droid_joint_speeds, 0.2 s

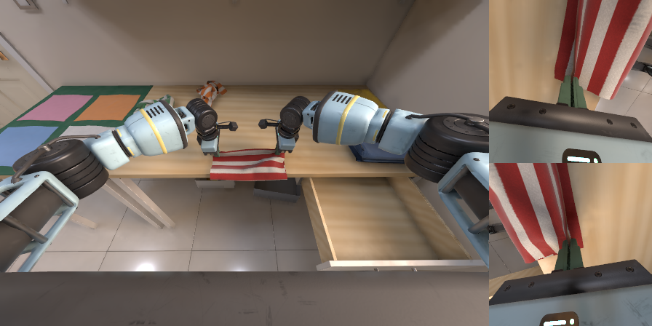R joints 111 23 -102 71 85 -66 -41, 635 -134 822, 17 8 -98, 98 1 17, 2. L joints 100 20 -83 71 70 -77 -40, 626 110 818, 16 -7 -98, -99 1 -16, 3. Torso joints 407. Base. Head 0 52. Camera 189 0 1306, 62 0 -78, 0 -100 0

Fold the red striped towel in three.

[0.06, 0.06, 0.03, 0.14, 0.00, -0.07, 0.07, 1.00, 0.04, 0.05, 0.03, 0.14, 0.02, -0.08, 0.07, 1.00, 0.000, 0.000, 0.000, 0.00, 0.00, 0.00]
